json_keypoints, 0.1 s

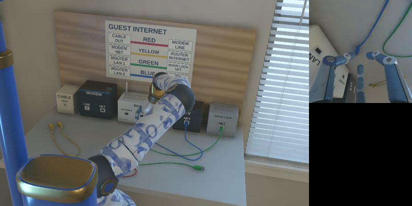R 640 -20 57, 11 27 -96, -75 65 10, 34, tips 0 -25 146, 21 12 147, -22 12 147. Base. Camera -609 -237 848, 87 12 -47, 16 -99 4
{"arm": {"points": [626.6, -53.1, 171.9, 660.1, -37.6, 54.6, 619.6, -2.8, 59.9], "thumb": [0.0, -25.0, 146.5], "index": [21.4, 12.3, 146.6], "middle": [-21.5, 12.2, 146.7]}, "base": [0.0, 0.0, 0.000]}

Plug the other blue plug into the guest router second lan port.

{"arm": {"points": [634.7, -51.8, 169.2, 667.9, -33.6, 52.2, 624.7, -1.9, 57.2], "thumb": [0.0, -24.8, 146.2], "index": [21.3, 12.1, 146.5], "middle": [-22.0, 12.3, 146.8]}}
